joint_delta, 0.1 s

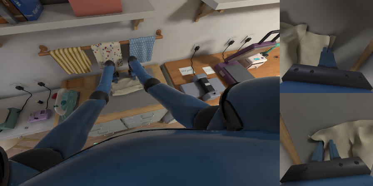R joints -12 47 37 0 -84 -83, 672 -90 877, 1 0 -100, -100 -8 -1, 21. L joints -12 45 41 0 -86 -73, 666 89 877, 1 0 -100, 100 8 1, 2. Torso joints 721. Base. Camera 92 -15 1629, 47 -11 -88, -23 -97 0

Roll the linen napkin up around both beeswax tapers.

R500507483502505499493 L500506484500504500498 B500500500
